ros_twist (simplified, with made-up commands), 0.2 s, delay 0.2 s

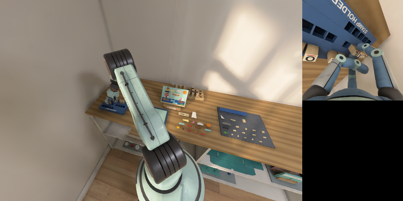R 503 -388 52, 42 11 -90, 89 14 43, 29, tips 0 29 102, 20 10 150, -16 7 149. Base. Head -73 46. Camera -8 133 728, 20 -67 -72, -96 -28 0

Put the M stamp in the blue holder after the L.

twist: {linear: {x: 0.000, y: 0.000, z: 0.000}, angular: {x: 0.00, y: 0.00, z: 0.00}}
gripper: {position: 0.034}
thumb: {thumb_x: 0.000, thumb_y: 0.000, thumb_z: 0.000}
index: {index_x: 0.000, index_y: 0.000, index_z: 0.000}
middle: {middle_x: 0.000, middle_y: 0.000, middle_z: 0.000}
cmd_vel: {linear: {x: 0.000, y: 0.000}, angular: {z: 0.00}}
head: {pan: 0.00, tilt: 0.00}
